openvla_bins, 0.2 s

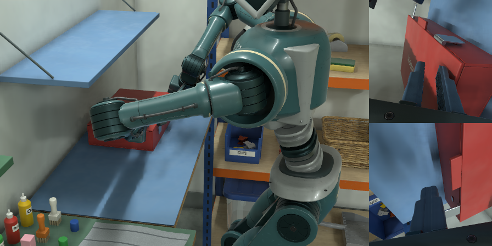R -14 -56 1783, -20 60 78, -94 -34 2, 0. L -126 -6 1669, 18 -9 98, -8 99 10, 17. Base. Camera 799, 0 -91 -42

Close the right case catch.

130 116 144 139 132 127 0 128 128 128 128 128 128 41 128 128 128
